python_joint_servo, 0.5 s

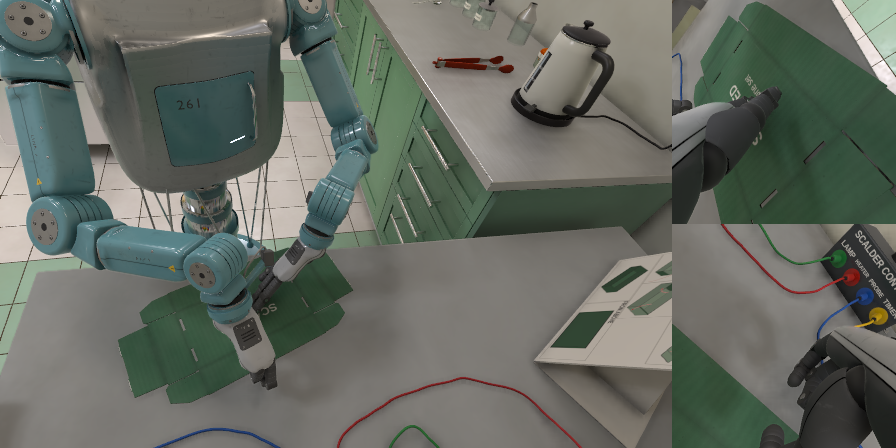R joints 49 14 -41 84 19 -84 38, 576 -122 29, -14 0 -99, 99 0 -14, 27, tips 16 18 106, 16 76 108, 6 44 74. L joints 47 14 -50 90 47 -81 -42, 476 31 6, 17 22 -96, -2 97 22, 35, tips 56 -104 75, 27 -147 93, 4 -160 94. Torso joints 308. Base. Camera 824 -227 695, -50 46 -74, 55 82 14
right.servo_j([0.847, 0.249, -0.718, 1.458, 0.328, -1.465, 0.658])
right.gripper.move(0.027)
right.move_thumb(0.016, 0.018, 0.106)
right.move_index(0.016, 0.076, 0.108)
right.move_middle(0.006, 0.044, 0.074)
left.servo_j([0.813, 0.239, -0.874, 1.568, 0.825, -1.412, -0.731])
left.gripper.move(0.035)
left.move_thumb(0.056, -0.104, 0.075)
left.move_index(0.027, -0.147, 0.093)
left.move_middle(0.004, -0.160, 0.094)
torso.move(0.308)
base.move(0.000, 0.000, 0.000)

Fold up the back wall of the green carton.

right.servo_j([0.939, 0.074, -0.762, 1.210, 0.263, -1.394, 0.684])
right.move_index(0.016, 0.076, 0.107)
right.move_middle(0.006, 0.044, 0.075)
left.servo_j([0.850, 0.346, -0.816, 1.474, 0.920, -1.405, -0.890])
left.gripper.move(0.019)
left.move_index(0.027, -0.141, 0.099)
left.move_middle(0.005, -0.150, 0.106)
